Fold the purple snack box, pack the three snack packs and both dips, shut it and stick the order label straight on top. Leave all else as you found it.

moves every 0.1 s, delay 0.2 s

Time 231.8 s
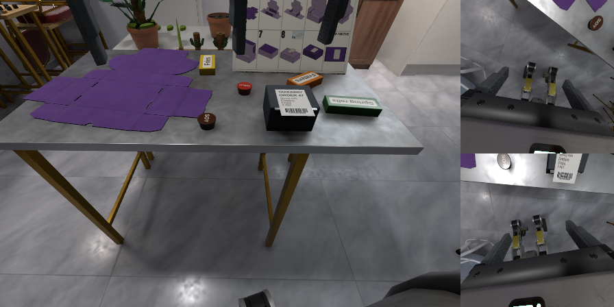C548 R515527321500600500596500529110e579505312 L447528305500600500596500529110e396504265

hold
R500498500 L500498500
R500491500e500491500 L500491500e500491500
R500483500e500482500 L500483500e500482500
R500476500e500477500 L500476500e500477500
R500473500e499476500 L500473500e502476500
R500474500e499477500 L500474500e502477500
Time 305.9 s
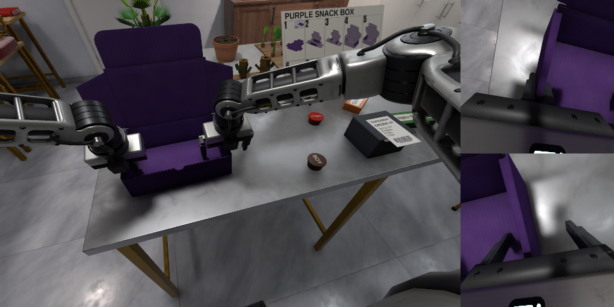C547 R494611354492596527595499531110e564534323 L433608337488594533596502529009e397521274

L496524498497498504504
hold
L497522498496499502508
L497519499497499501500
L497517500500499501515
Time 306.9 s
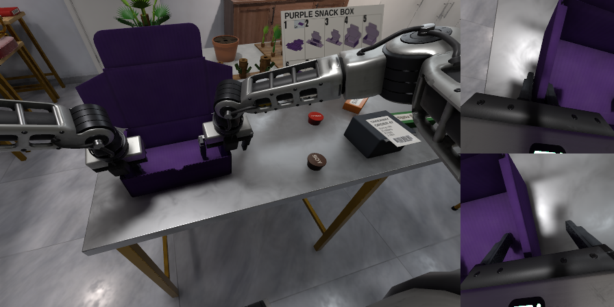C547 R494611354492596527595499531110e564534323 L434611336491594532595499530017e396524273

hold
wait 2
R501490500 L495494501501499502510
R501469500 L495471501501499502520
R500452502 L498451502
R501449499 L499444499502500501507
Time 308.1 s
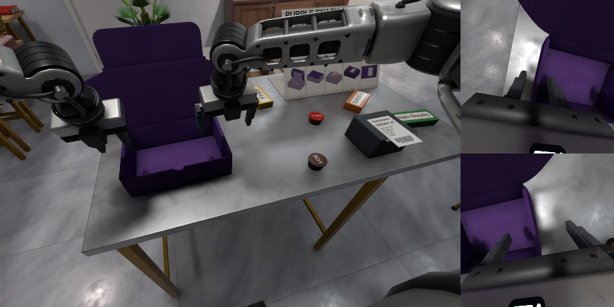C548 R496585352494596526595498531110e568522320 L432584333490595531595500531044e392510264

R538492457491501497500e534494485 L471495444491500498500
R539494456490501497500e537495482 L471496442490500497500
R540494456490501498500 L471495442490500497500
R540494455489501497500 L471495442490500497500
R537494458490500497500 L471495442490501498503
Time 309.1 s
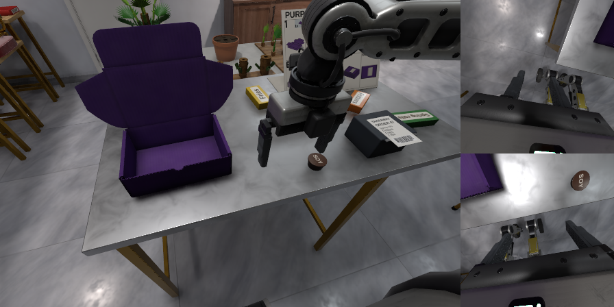C547 R528575317500600501596499530110e599519305 L405575279499600504596500529050e371522211

hold
hold
hold
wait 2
L500500499
R501500499
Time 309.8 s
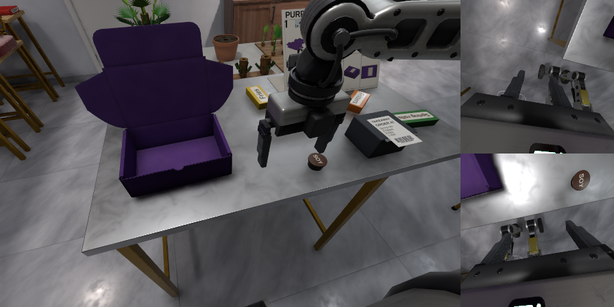C548 R528575317501600500596499529110e598519305 L402575274500600500596500529050e371524209

L500499499
hold
hold
hold
B500500498
B501500493
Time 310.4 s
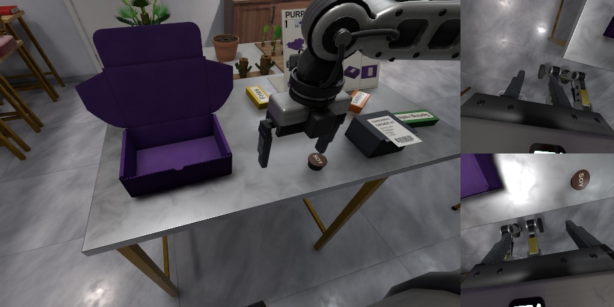C548 R528575316501600500596499529110e599519305 L402575273500600500596500529050e371525208

B501500485
B502500476
R501500500 B502500467
L500500501 B503500460
B503500453
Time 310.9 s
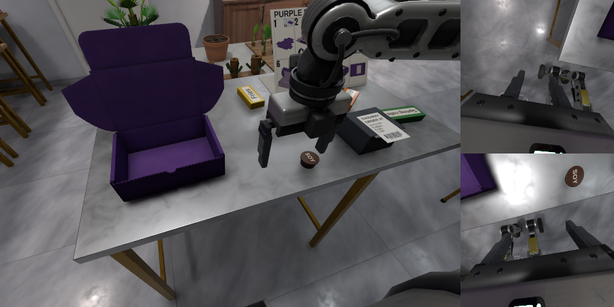C548 R528575316501600501596499529110e599519305 L402575273500600500596500529050e371525208

B504500446
B505500439
B505500434
B505499429
R501500499 L501500500 B506499425
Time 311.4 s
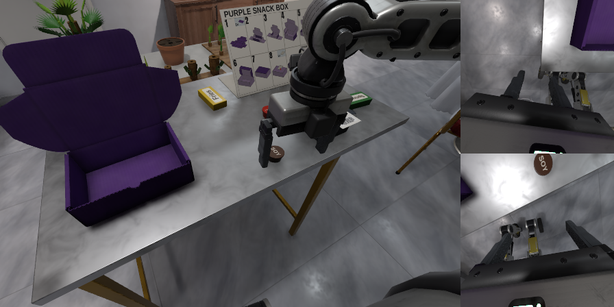C548 R528575316501600501596499529110e597519307 L402575273500600500596500529050e372524205

B506500421
B506500418
B506499417
L500500500 B506499416
B506500416
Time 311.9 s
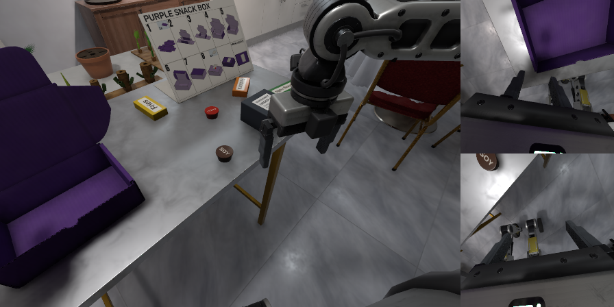C547 R528575316501600501596499529110e597520307 L403575274500600500596500529050e372524205

B506500416
B506500418
B506499420
B506499423
B506500427
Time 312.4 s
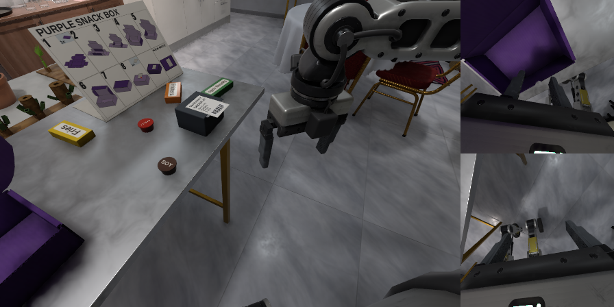C548 R528575316501600501596499529110e599520304 L402575274500600500596500529050e371524209

B505500432
B505500438
R500500500 B504500444
B504500450
R499500500 B503500457
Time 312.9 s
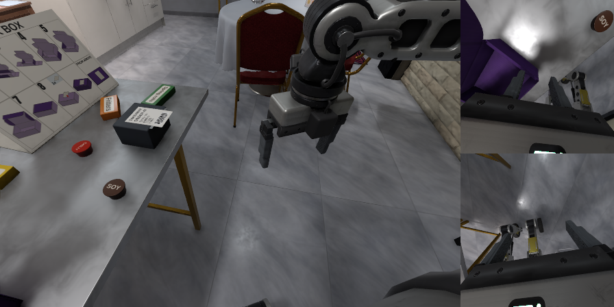C548 R528575316501600501596499529110e597520306 L402575274500600500596500529050e372524206

B502500465
L500500499 B502500473
B502500481
L499500500 B501500489
R499500500 L499500500 B500500498
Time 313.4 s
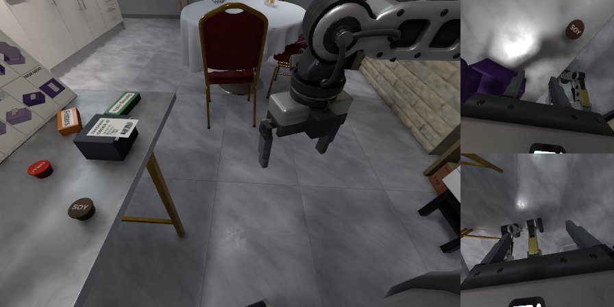C547 R528575316501600501596499529110e598520305 L402575273500600500596500529050e372524208

B501500507
B502500515
B502500522
L500500499 B503500530
B504500537
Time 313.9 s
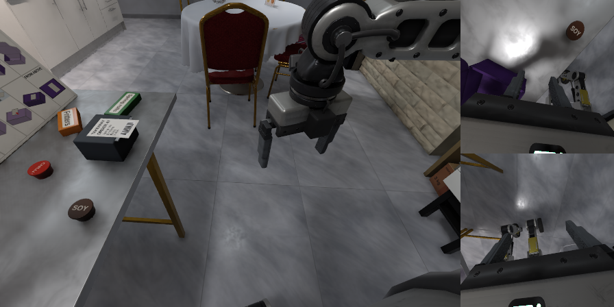C548 R528575316501600500596499529110e599519304 L402575273500600500596500529050e371525209

R499500501 B505500545
L499500500 B506500551
B507500558
B508500563
B508500569
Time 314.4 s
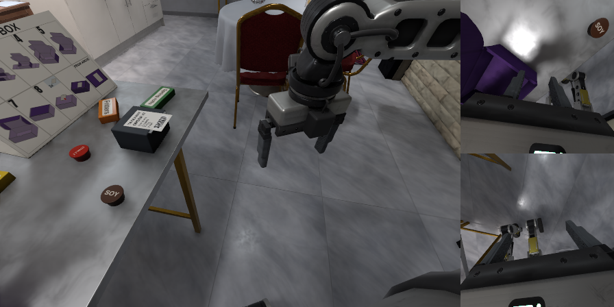C548 R528575317501600500596499529110e598519305 L402575273500600500596500529050e371525208

L500501500500499500500 B508501573
R499500500 B508501577
L500500499 B509501580
B510501583
B510501584
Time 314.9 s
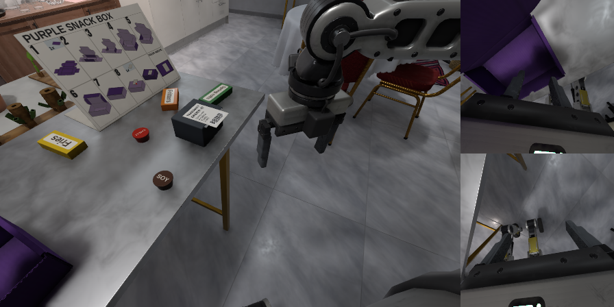C548 R528575317501600500596499529110e601519302 L402575273500600500595500530050e371525211

B510500585
B509500585
L500500500 B509501585
B509501583
B510501581
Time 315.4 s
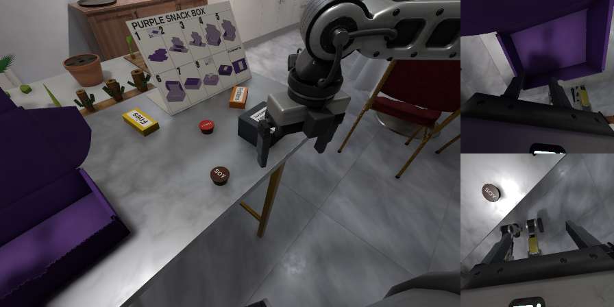C548 R527575317501600500596499529110e601519302 L402575273500600500595500530050e371525211

B509501578
B509501575
B508500570
B507500565
R501500500 B506500560
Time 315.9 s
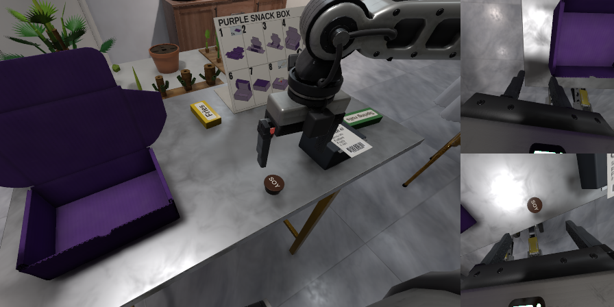C548 R528575317501600500596499529110e601519302 L402575273500600500595500530050e371525211

L500500500 B506500554
B506500547
B505500540
B504500533
L500500500 B503500525
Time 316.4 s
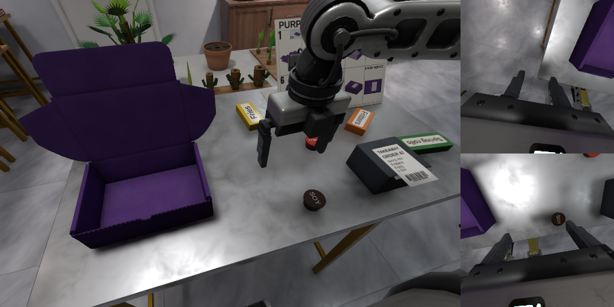C548 R528575317501600500596499529110e598519305 L402575273500600500595500530050e371525208

R501500499 L501500501 B502500517
B501500509
R501500500
hold
hold
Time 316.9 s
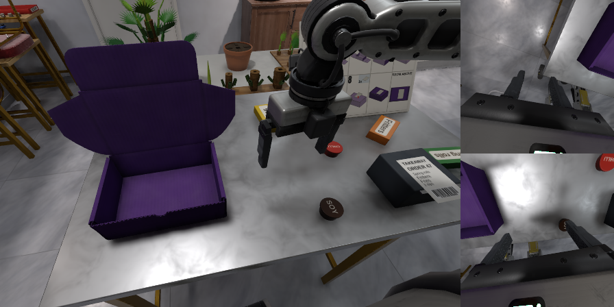C548 R528575316501600500596499529110e599519305 L402575273500600500595500530050e371525208

L500500500500501500500
hold
hold
R501506526502500501495
R501511552504501501491
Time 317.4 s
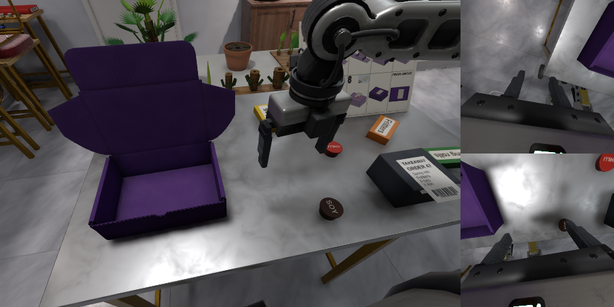C548 R528575316501600501596499529110e599520305 L402575273500600500596500529050e371525208

R501515564505501501500
R501514564506501502495e488505510
R502514564507501502500e487503510
R502514565507501502496
R502514565506501502500
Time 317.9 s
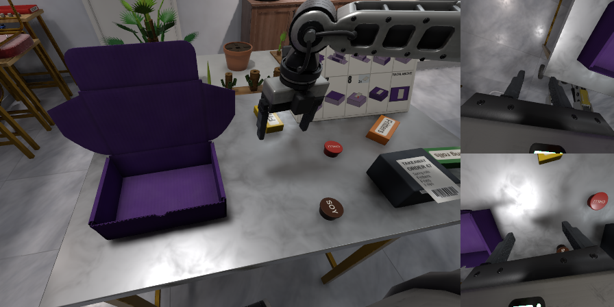C548 R528581344498600508596500528096e595522308 L402575273500600500596500529050e371525208

R501513565506501502496
R501513564507501502500
R501515563507501502496
R501518559506501501500
R501520551505500501500
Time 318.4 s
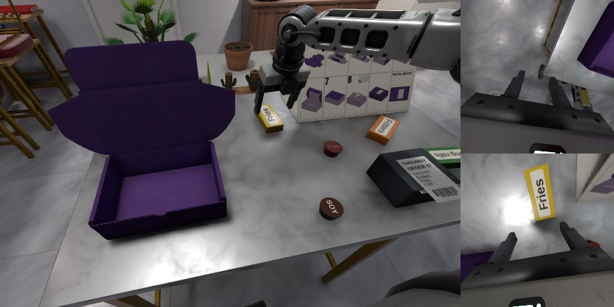C548 R529588377495598518597500526084e584526316 L402575273500600500596500529050e371525208

R501514531504500501500
hold
hold
hold
R501519499500500500494
